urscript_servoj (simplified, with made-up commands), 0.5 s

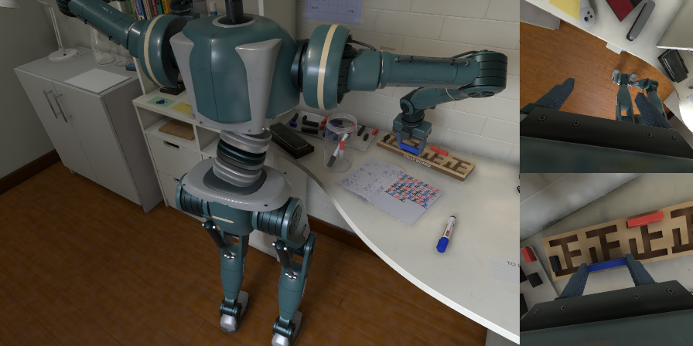R joints 85 75 -124 103 53 -44 73, 419 -442 50, 32 -14 -94, -40 -92 0, 67. L joints -1 112 14 127 -65 87 -140, 313 337 355, 0 0 -100, 0 -100 0, 110. Torso joints 415. Base. Camera -684 -364 756, 71 33 -63, 38 -92 -5
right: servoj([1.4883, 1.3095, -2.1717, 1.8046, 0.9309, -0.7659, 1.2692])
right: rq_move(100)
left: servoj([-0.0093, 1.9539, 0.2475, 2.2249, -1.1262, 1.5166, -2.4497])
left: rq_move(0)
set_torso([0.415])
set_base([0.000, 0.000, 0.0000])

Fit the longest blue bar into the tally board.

right: servoj([1.4762, 1.3013, -2.1727, 1.7920, 0.9247, -0.7534, 1.2761])
right: rq_move(123)
